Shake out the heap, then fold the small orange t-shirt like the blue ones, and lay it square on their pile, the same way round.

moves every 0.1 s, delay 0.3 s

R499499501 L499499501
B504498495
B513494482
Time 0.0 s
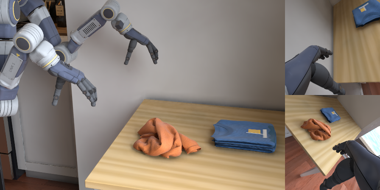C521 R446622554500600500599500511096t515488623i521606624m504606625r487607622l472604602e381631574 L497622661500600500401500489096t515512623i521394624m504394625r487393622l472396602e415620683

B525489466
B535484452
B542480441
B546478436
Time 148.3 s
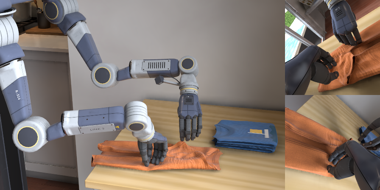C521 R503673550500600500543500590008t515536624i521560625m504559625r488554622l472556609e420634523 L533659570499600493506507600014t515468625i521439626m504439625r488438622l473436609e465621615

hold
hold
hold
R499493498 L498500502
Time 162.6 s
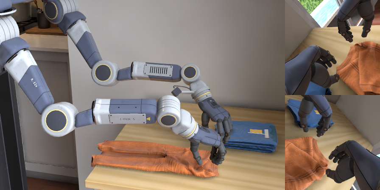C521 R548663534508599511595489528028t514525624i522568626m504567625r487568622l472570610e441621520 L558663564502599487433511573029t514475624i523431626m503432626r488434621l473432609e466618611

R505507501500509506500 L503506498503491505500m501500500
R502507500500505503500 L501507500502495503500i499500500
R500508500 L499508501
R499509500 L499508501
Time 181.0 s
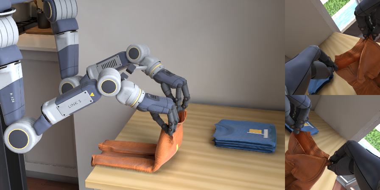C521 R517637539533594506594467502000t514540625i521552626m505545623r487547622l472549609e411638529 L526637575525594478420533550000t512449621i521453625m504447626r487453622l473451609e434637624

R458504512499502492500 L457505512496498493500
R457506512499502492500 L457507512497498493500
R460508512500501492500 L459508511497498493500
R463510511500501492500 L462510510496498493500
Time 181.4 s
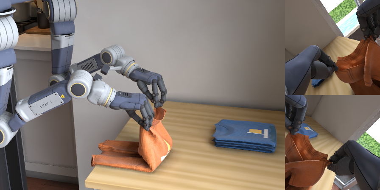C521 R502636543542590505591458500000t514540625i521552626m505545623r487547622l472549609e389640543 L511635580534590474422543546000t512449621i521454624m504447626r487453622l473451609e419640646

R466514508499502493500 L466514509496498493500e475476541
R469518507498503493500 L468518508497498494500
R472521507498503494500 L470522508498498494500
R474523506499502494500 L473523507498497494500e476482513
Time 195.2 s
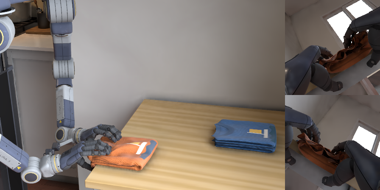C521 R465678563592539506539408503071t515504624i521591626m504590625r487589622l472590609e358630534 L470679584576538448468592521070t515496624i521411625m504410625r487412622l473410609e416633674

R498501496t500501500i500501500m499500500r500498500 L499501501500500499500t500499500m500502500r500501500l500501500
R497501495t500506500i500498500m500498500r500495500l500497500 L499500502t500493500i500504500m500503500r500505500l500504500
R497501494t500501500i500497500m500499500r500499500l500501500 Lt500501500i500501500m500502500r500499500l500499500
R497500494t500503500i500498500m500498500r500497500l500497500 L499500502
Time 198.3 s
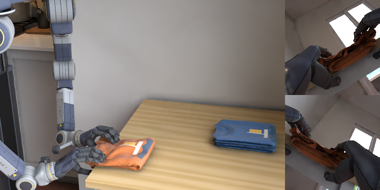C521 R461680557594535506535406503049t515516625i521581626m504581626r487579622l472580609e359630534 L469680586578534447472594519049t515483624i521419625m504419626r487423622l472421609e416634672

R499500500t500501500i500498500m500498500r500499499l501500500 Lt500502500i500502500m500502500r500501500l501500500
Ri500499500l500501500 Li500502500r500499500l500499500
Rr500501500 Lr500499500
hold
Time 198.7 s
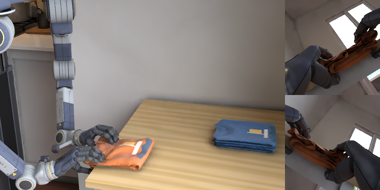C521 R461679557594535506535406503041t515520624i521576625m504577625r487575622l472576609e358629534 L469680586578534447472594519039t515478624i521423625m504423625r487425622l472423609e416633673

Rm499498499 Li500502500m500502500
hold
Li499503499
Ri500498500
Li499503500m499501499
Li500502500
Ri500499499m501499500
L500500500
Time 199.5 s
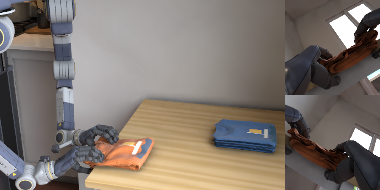C521 R461679557594535506535406503041t515519625i521575626m503575625r487576621l472578609e358629534 L469680586578534447472594519042t515482624i520425625m504425625r487424622l472422609e416633673

hold
hold
Lm501501500
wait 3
Ri499499501
Li501502500
Rm499499500
Ri500499500
Li500502500
hold
Rm500498499 Li499502500
Ri501499499
Rm501498499
Rm501499500
Lm499501500
hold
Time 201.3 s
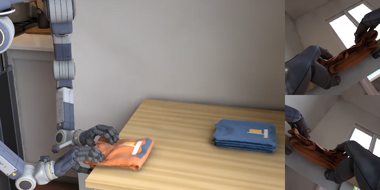C521 R461679557594535506535406503041t515519625i521575625m504575625r487576621l472578609e358629533 L469679586578534447472594519042t515482624i521425626m504425625r487424622l472422609e416633673

hold
Ri499500500
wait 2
Lm501501500
R499499500t500502500m499500500r500495500l500495500 Lt500499500r500505500l500506500
R499498500t500508499i500497500m500498500 L499498500t500493499i500504499m500502499r500506500l500507500
R499497500t500505500i500496500m500495500 L499497500t500496500i500505500m500505500r500504500l500504500
R499497500l500498500 L499497500t500500501i500501500m500501500r500503500l500502500
R499496501t500498500i500496500m500495500r500496500l500497500 L499497501t500494500i500504500m500502500r500503500l500502500
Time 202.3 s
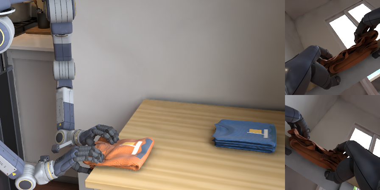C521 R461679557594535506535406503040t515520624i521575625m504575625r487573621l472575609e358629533 L469679586578534447472594519041t515481624i521425626m504425625r487427622l472425609e416633673

R500496501i500496500m500495500 L498497501t501481496i500511498m500505499r500503500l500503500
R500497500i500496500m500495500r500495500l500495500 L498497500t502475493i500514497m500508498r500503500l500503500
R499497500i500496500m500495500 L499496500t501482495r500504500l500504500
R499497500i500496500m500494500r500495500l500495500 L499495500t501481494i499511497m500506499r500504500l500504500
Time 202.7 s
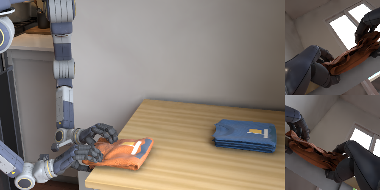C521 R460677558594535506535406503034t515522624i521571625m504570625r487569621l472571609e357629533 L469678587578534447472594519033t515476624i521429625m504428625r487431622l473429609e416633674

R498496500i500496500 L499494500500500500500t502478493i499511497m500505499l500504500
R498496500500500501500i500495500m500494499r500495500l500494500 L499493500500500501500t502475491i500511497m500505499r500503500l500503500
R498496501500500502500i500495500m500494499r500495500l500494500 L498492501500500501500t502473490i500511497m500505499r500503500l500503500
R498496501i500495500m500494500r500495500l500494500 L498492501t502470489i500511497m500505499r500503500l500503500
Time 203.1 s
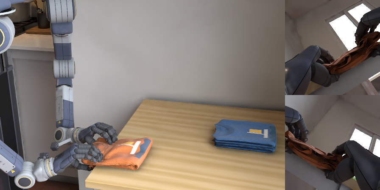C521 R460676558594535506535406503029t515521624i521566625m504564626r487564622l472566609e356628533 L468677587577535447471594520022t516473624i521436624m504435624r487436622l473434609e416633675

R498496500500500501500i500495500m500495500r500495500l501494500 L497491501501500500500t502467488i499511497m500504499
R498496500500500501500i500495500m500494500r500495500l501494500 L496491501t503465487i499511496m500504499r500502500l500502500
Ri500495500m500494499r500495500l500494500 L496492501500500500500t503463486i499511496m500504499r500503500l500502500
Ri500494500m500494499r500494500l500494500 Lt502462486i500511496m501504499l500502500
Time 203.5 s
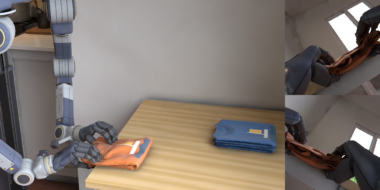C521 R460675558593537506537407503024t515521624i521561625m504559626r487559622l472560609e354627533 L469676586577537447469593520021t516476625i521440624m504439623r487439622l473437609e415632676

Ri500494500m500494499r500494500l500495500 Lt501478491i500510497l500502500
R500500500i500494499m500494499r500494500 Lt500484494i500510497m500502500r500501500
Ri500494498 L500501500500500500500i499511497m500503500r500502500l500502500
Rt500514498i500494498m500497498 Lt500484493i499512496m500504499
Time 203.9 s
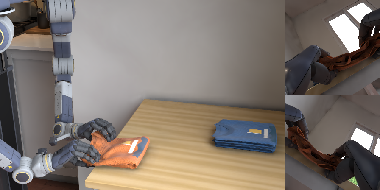C521 R459674558592538506537407503017t515521624i521554626m504552626r487552622l472551610e353626533 L468674587577537447469593521003t518460621i521441624m504442623r487442622l473440609e415631678

Rt502525494i499490496m501495497 Lt500483493i500513496m500505499r500502500l500502500
Rt503534489i498484493m501491495 L500500501i500513496
Ri498483492m501489495
Ri498482492 L500500500t500481492i499513495m500505498r500502500l500501500
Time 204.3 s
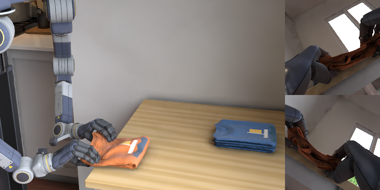C521 R460673558593537506537407503012t515523624i521550625m504550626r487548622l472549610e353626533 L468674587577537447469593521003t518460622i520440625m504442624r487444622l473442609e415631678

Rt502529489m502487494 Li499514495
Ri497481491 Lt500480491l500501500
Rt503530489 Lt501479491m501505498
Li500515495
Lt501478490m501506498
Rt504530488 Lt501477490i499516494m500506498l500501500
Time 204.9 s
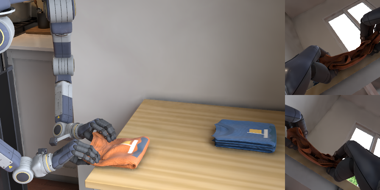C521 R460673558593537506537407503005t515530624i521550626m503551627r487549623l472549610e353626533 L468674587577537447469593521003t518460623i521441625m504443624r487446622l473444609e415631678

Lt500477489i498517494m500507498r500501500
Lt500476488
Li499518493m500507497r500502500l500501500
Lt501475488m500507497
R500500499 L500499500
R501495499500500502500 L501494500501500501500l500501500
R501489499500500503500 L502488499502500502500m501507497
R502483499500500503500t504530488 L502483499502500503500i499518493
R503479499500500503500 L502479500501500503500e492491512
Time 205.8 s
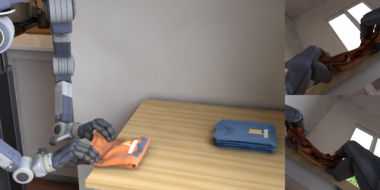C521 R460673558592538506538407503005t514530624i521550626m503551627r487549623l472549610e353626533 L468673587576537447469593521002t518460623i521441626m504444624r487448622l473446609e415631678

R503477499500500503500 L503477500501500502500
R504476499500500502500 L503476499502500502500
R506476498500500503500 L506477498502500503500
R508477497500501504500 L509477498502500503500
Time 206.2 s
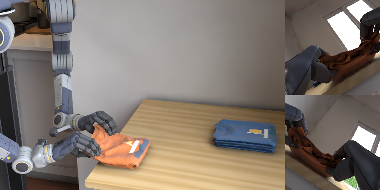C521 R461665558590543506543410503005t515531624i521550626m503550627r487549623l472549610e348622532 L469666586575542449465591523002t518460623i521441626m504444625r487448622l473446609e413627683

R512477497500501504500 L512477497502500503500
R515477496500500504500 L514477496502500504500
R517477495499500504500 L517476495502500504500
R518476495499500504500 L518476495503500503500
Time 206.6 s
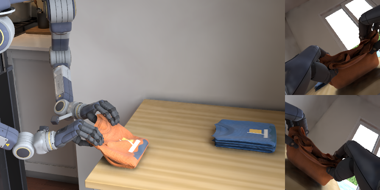C521 R464655557588548506548412503005t515530624i521550626m503550627r487549623l472549610e343618532 L472656586573547450461588527002t518460623i521441626m504444625r487448622l473446609e410624688

R519476495500500504500 L519477495503500503500e487502493
R518477495500500504500 L519477495502500504500
R518476494500500504500 L519476495502500503500
R519476494500500503500 L518476494502500503500
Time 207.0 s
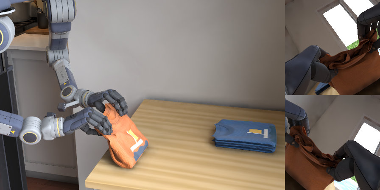C521 R472645555584553505553415504005t515530624i521550626m503550627r487549623l472549610e343618533 L480646583570553452456585530002t518460623i521441626m504444625r487448622l473446609e407623688

R518478495500500503500 L517479495502500503500
R516480496500500503500 L516481496501500502500
R515482496500500502500 L516481496501500501500
R514483496499500502500 L515481496501500501500e508510486
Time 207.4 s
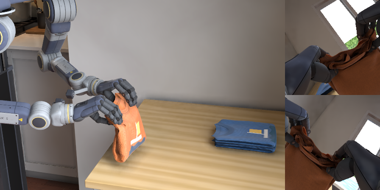C521 R479636552581558505558418504005t515530624i521550625m503550627r487548623l472549610e347622536 L487637581567558454452581533002t518460623i521441626m504444625r487448622l473446609e401626681

R513484496499500502500 L514483497502500501500e524509498
R513484496500500502500 L513485497502500502500
R513485497500500503500 L513485497502500503500
R510487497m502488494 L509488497502500503500
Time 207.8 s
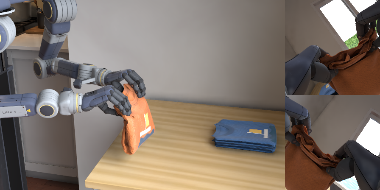C521 R486628551579561505561421504005t515530624i521550625m503550627r487548623l472549610e354627539 L494628580566560455450580534002t518460623i521441626m504444625r487448622l473446609e399630671

R505493498500500501500 L503494498
hold
Rt504531488 L499500500
hold
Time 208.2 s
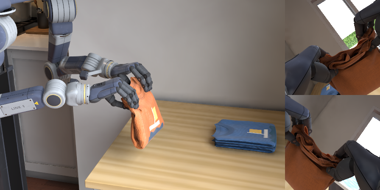C521 R492622549577564505564423504005t515530624i521550625m502550627r487548623l472549610e362632542 L500622578563564456447577536002t518460623i521441626m504444625r487448622l473446609e410634670

hold
hold
R498500500
hold
